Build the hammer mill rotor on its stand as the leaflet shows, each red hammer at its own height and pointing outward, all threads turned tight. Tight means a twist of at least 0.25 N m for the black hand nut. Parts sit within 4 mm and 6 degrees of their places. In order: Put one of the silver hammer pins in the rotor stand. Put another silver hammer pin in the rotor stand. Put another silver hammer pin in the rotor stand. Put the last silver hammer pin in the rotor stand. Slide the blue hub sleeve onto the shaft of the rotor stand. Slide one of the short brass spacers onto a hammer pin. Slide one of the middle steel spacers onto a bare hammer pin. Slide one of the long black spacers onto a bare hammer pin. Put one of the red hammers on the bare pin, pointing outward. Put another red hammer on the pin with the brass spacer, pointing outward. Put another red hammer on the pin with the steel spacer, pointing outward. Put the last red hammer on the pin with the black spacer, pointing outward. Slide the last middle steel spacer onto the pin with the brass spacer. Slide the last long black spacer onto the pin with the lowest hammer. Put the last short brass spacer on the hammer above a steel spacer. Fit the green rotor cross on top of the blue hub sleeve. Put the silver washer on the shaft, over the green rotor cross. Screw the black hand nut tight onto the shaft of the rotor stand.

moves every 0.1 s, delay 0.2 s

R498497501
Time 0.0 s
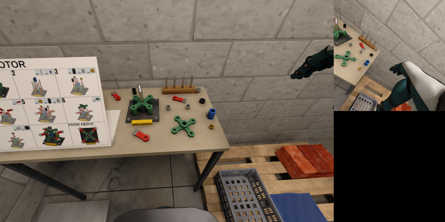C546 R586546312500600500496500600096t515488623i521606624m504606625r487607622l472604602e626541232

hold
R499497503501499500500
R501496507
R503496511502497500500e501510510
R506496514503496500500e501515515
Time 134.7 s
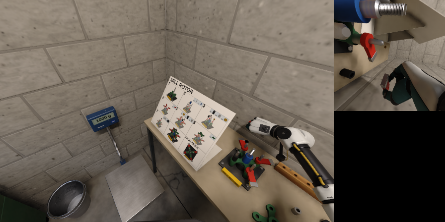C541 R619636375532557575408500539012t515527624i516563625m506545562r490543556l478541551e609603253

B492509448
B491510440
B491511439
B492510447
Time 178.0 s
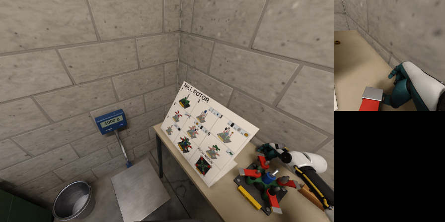C541 R628665349462591518542500591030t515516624i515578625m506544575r490540566l478539560e611604243

B501496513
B503493527
B505490541
R500500502 B507486553
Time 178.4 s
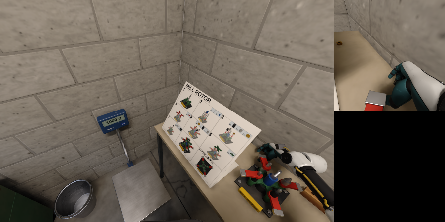C541 R629665349462591518542500591030t515516624i515578625m506544575r490540566l478539560e611604242

B508483562
B509482569
B510482573
B510481573
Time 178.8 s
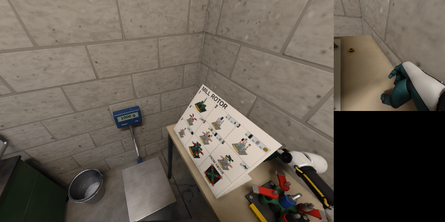C541 R629665349461591518542500591030t515516624i515578625m506544575r490540566l478539560e610604240

B510482571
B509483567
B507485557
B506487548
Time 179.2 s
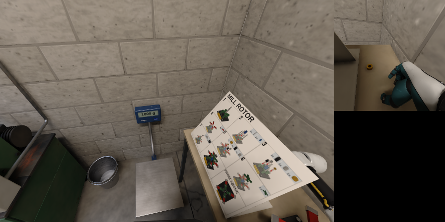C541 R628665349462591518542500591030t515516624i515578625m506544575r490540566l478539560e611604243

B504491536
B503495522
hold
hold
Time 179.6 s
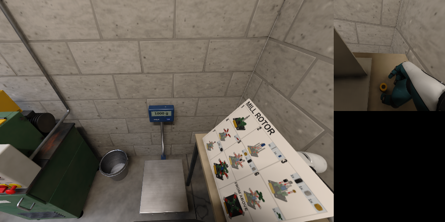C541 R628666349462591517542500591030t515516624i515578625m506544575r490540566l478539560e610604241

hold
hold
hold
hold
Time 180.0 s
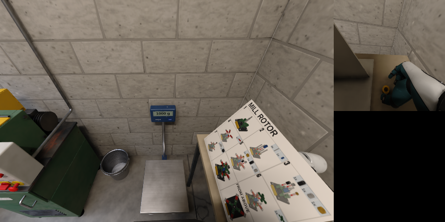C541 R628665349462591518542500591030t515516624i515578625m506544575r490540566l478539560e611604243

hold
hold
hold
hold
R497504498t500508500i500493500
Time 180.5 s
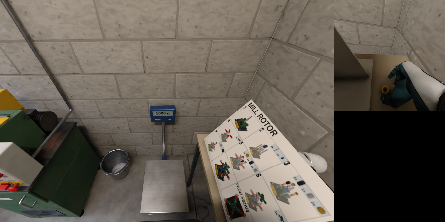C541 R628665349462591518542500591030t515516624i515578625m506544575r490540566l478539560e611604243

R496510497t500512500i500488500
R497513498t500512500i500488500
R498511499t500510500i501488500
R499506500t500499500i500498500
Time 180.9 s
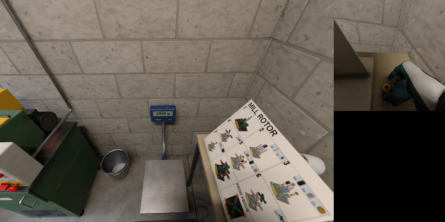C541 R628668348461591517542500591018t515524624i515570625m506544574r490540566l478539560e610605243

R498501500t500504499i501494499m500500498r500500498l500500498
Rt500505498i501494498m500500497r500500497l501500497
Rt500507499i501493498
Rm500500497r500500497l501501497
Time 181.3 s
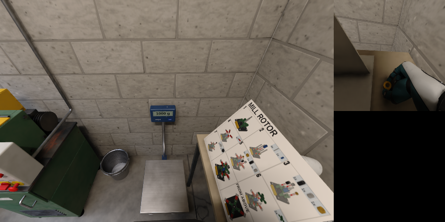C541 R628671348462591518542500591010t516528624i516563625m506544574r490540565l478539559e608607244

Rt500505499i500496499m500500497r500500497
R499498500500499500500t500506499i500495499m500500497l500500498
R500493500m500500497r500500497l500500498
R500487500t500503499i501497499m500500497r500501498
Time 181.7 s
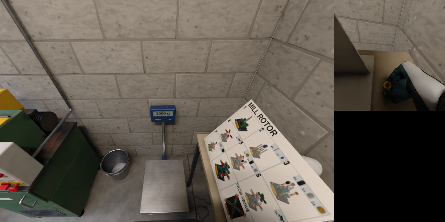C541 R628671348462591517542500591009t516529624i516563625m507544570r490540562l479540555e608607244

R499484500i500497499l500501499
R498486500m500500499
R498491500m500500501l500500501
R498495500r500501501
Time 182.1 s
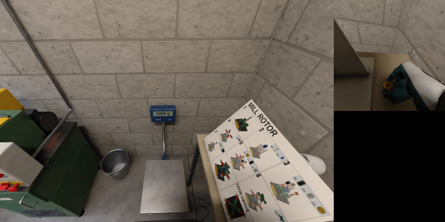C541 R628667348461591517541500591009t515529624i515563625m507544567r490541559l479540554e610605243

hold
hold
hold
hold
R499498499
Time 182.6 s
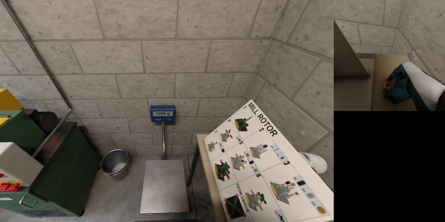C541 R628666348461591517541500591009t515529624i515563625m507544568r490542560l478540555e611604243

R499497499
hold
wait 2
B500501497
B498503487
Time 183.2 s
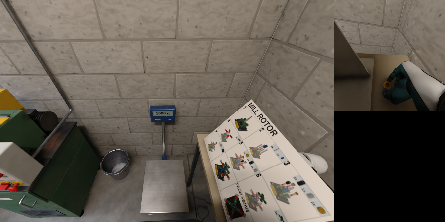C541 R628665348461591517541500591009t515529624i515563625m507544568r490542560l478540555e611603242

B497507473
B495511459
B494514447
B493516438
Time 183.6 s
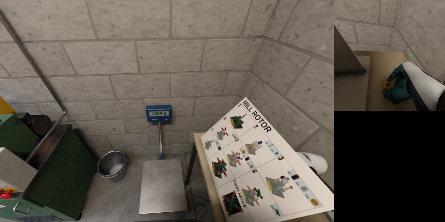C541 R627666348461591517541500591009t515529624i515563625m507544568r490542560l478540555e611603244

B493518432
B493519428
B492519426
B492518429
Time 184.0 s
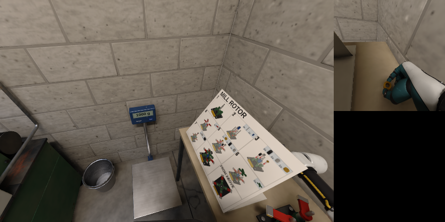C541 R627665348461591517541500591009t515529624i515563625m507544568r490542560l478540555e612603246

B493517434
B494515442
B495512452
B496509465
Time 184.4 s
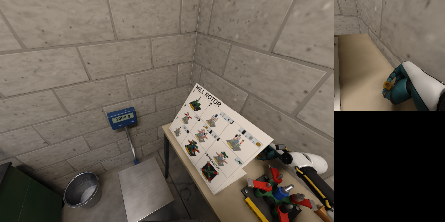C541 R628665348461591517541500591009t515529624i515563625m507544568r490542560l478540555e612603246

B498506478
hold
hold
hold
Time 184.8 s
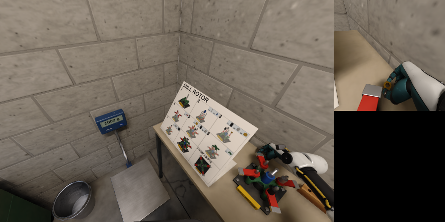C541 R628665348461591517541500591009t515529624i515563625m507544568r490542560l478540555e612603243

hold
hold
R498496500
R501488503501504499500
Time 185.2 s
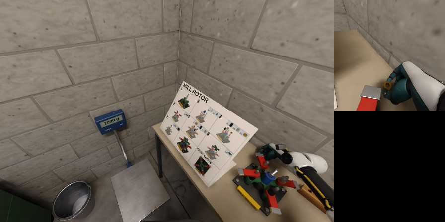C541 R628665348461591517541500591009t515529624i515563625m507544568r490542560l478540555e611603242

R503479508501508498500
R498469514501512498500
R489462520500512499500
R479460523499505500500
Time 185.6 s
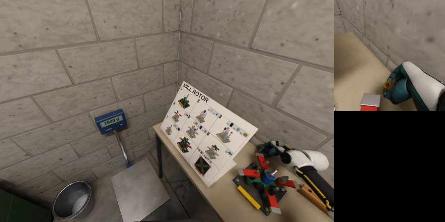C541 R629660350464591521547499588009t515529624i515563625m507544568r490542560l478540555e612602242

R471461523499496501500
R466468518499484502500
R465474512499475501500
R465477504499471501500
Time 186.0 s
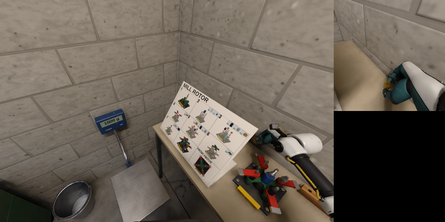C541 R622647358465591522552499585009t515529624i515563625m507544568r490542560l478540555e611603247

R466479498499470501500i501496499
R466479493500470500500t500505499i501495499r500500499
R467480490500471500500m500500499l500500499
R473482489500477500500t500506499i501494499m500500498r500500498
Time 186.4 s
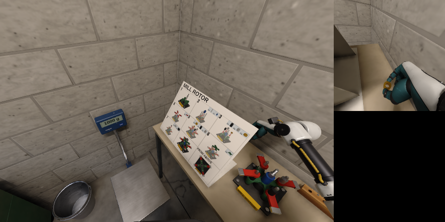C541 R606637360458591504512501599009t515529624i515563625m507544568r490542560l478540555e611601254

R480486491500484500500l500501498
R489492494500492500500t500506499m500501498
Rt500504499i500496499
Rt500503499m500500501r500500501l501500501
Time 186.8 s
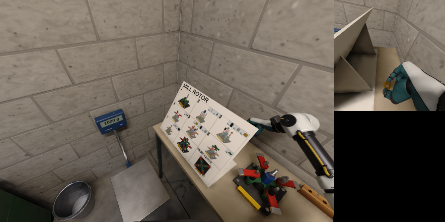C541 R597631356460591492483501599009t515529624i516563625m507544566r490542559l478541553e611599257

R499499499500500501500
Rm500499502l501499502
Rr500500501
hold
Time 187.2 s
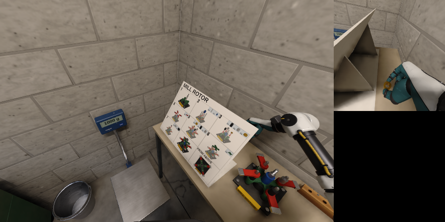C541 R596631356459591492482501598010t515529624i515563625m507544566r490542559l479541554e611599257

B497499495
B489495482
R500497498 B480490466
B472486455
B470486452
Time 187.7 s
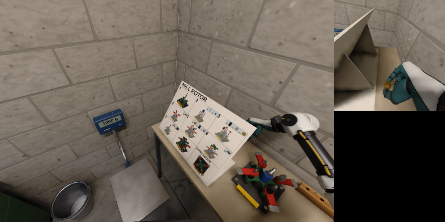C541 R597631355459591491482502598009t515529624i515563625m507544567r490542560l479540555e612599255

B473488457
B483492472
hold
hold
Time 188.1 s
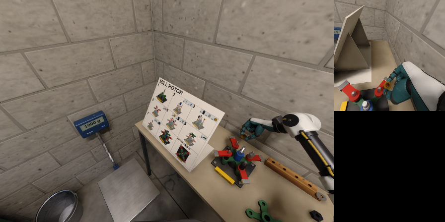C541 R596631356458591492482501598009t515529624i515563625m507544567r490542560l479540555e610598258

hold
hold
Rt501504500i500497499m500500501
hold
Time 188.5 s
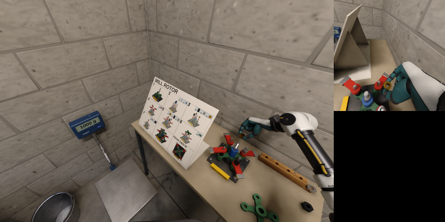C541 R596631356459591492482501598009t515529624i515563625m507544567r490542560l479540555e611600257

hold
hold
hold
hold
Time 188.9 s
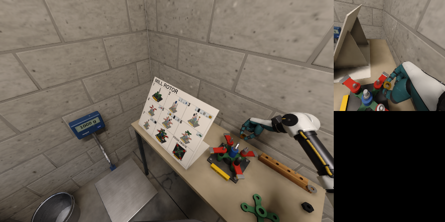C541 R597631356459591492482501598009t515529624i515563625m507543568r490542560l479540555e611599258

hold
R489501502500494500500
R478503505500488500500
R473503507500486499500
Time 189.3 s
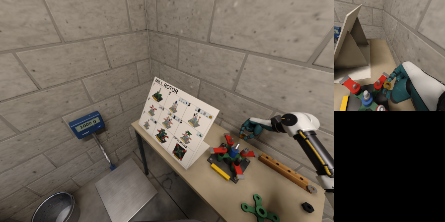C541 R597631356459591492482501598009t515529625i515563625m507543568r490542560l479540555e611599257

R476503507500487499500
R485501504
R494499501500497500500
hold
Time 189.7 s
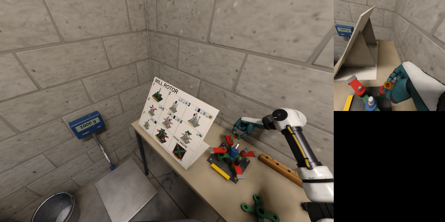C541 R588633358461591485466501594009t515529625i515563625m507543568r490542560l479540555e603605266

hold
hold
hold
R498503499499500500500
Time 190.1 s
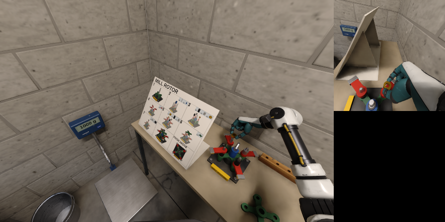C541 R587633358462591484463501593009t515529625i515563625m507543568r490542560l479540555e602606267

R499507498
R499510498
R499510499
R499511499
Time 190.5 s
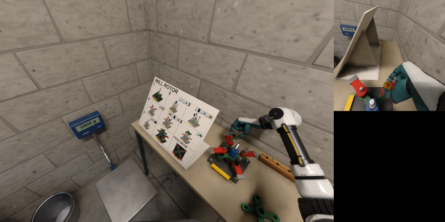C541 R587634358461591483463502593009t515529625i515563625m507543568r490542560l479540555e601607267

R499510499
R499513499
R499516499
R499514499
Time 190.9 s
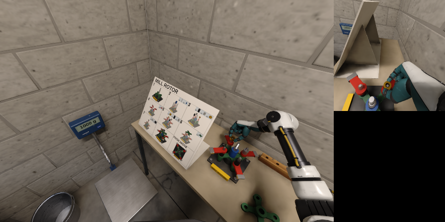C541 R587639358461591483463502593009t515529625i515563625m507543568r490542560l479540555e600608267

R499508499
R499502499
hold
hold
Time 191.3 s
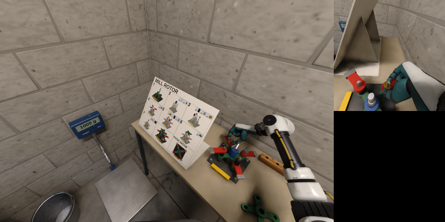C541 R587645358461591483463502593009t516529625i515563625m507543568r490542560l479540555e598610267

Rt500502500i500498500
R499497499t499500500i500500501
R499489499t500498500i500502500
R498480499t500495500i500504500
R499475499t500489500i500510499m500500502r500500501l500500501
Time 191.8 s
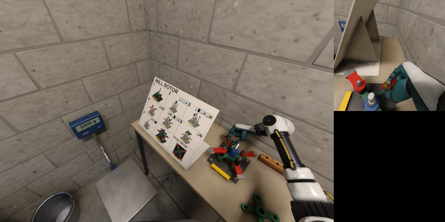C541 R587645358461591483463502593010t516529625i515564626m507543568r490542560l479540555e598610267

R499478499t500484500i500516500m500499503r500499503l500500502
R499486499t500488500m500499503r500498503
Rm499500504r500498503l500500502
Rr500500502l500500502
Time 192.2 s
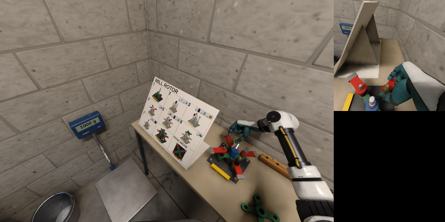C541 R587637358462591483464502593024t515519625i515574626m507543569r490541561l479540555e600608267

R499498500m500501503r500500502
hold
Rr500500501l500499501
Rt500499500i500502500m500500501
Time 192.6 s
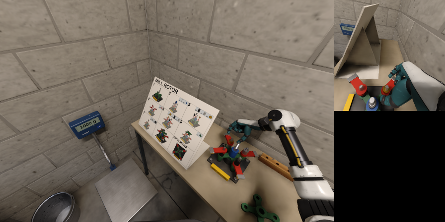C541 R587636358461591483464502593035t515512625i515581626m506543573r491540565l479540558e601607267

Rt500494501i502508501m499501512
Rt500486501i505513501m498513534
Rt500480499i506520499m499544547
Rt500482498i506514499m501558538l500500501
Ri504511497m502544517
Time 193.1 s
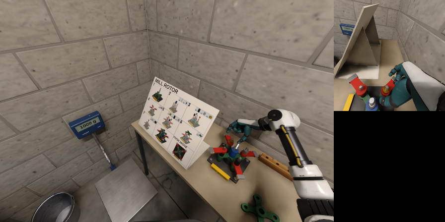C541 R587636358461591483463502593045t515506626i517589627m506544588r491540565l478539559e601607267

Rm501524502
Rt500498499m500511499
hold
Ri501504499
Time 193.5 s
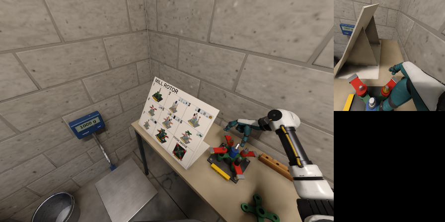C541 R587636358461591483463502593096t515489623i523602625m506599626r491540566l478539560e601607267

hold
hold
R507494496501497497500t500511501i500492500m500491500
R514490493503493494500t500511502i500488501m500487500
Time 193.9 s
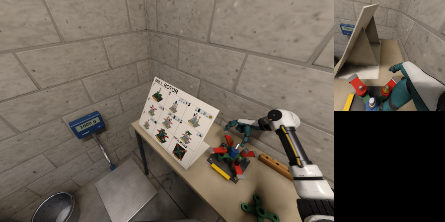C541 R587636358461591483463502593096t515488623i524604625m506606625r491540566l478539560e601607267

R518488493504492493500t500510501i500488500m500488500
R514490494504493494500t499508500i500496499m500495500
R508493496502496496500t500506500i500496500m500495500
Rt500505500i500498500l501500499
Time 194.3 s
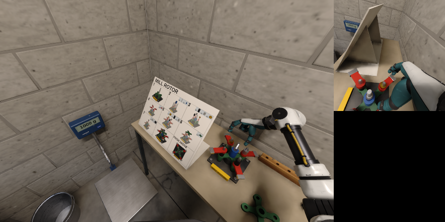C541 R592634356468593483457502590081t515498624i524593626m506595625r491540566l478539560e603605267

R499498499t500501500l501500500
hold
hold
hold
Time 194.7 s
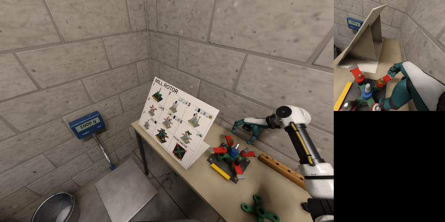C541 R594633356472595484454502589071t515504624i524590625m506590625r491540566l479539560e605603266

hold
hold
R499499498
hold
R499498499
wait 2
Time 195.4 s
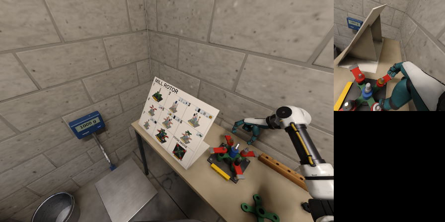C541 R595633355472595484454502589071t515504624i524590625m506590625r491540566l479539560e605603266

B501501496
B504504484
B507508467
B511513451
B514515441
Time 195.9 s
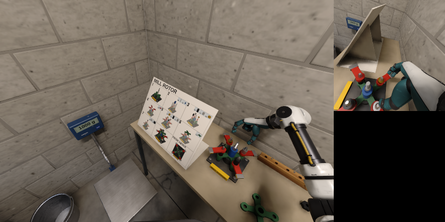C541 R594633356472595484454502589071t515504624i524590625m506590625r491540566l479539560e604603265

B516516436
B516517435
B514516440
B512512450
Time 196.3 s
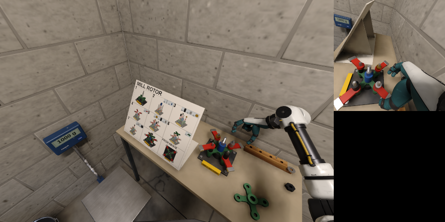C541 R594632356472595484454501589071t515504624i524590625m506590625r491540566l479539560e605603266

B509509463
B504504481
hold
hold
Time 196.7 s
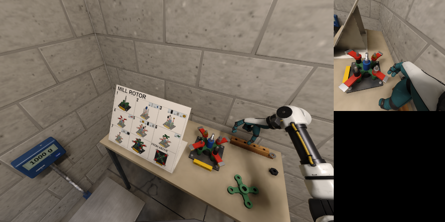C541 R595633355472595484454502589071t515504624i524590625m506590625r491540566l479539560e606603266

hold
R497498499
hold
hold
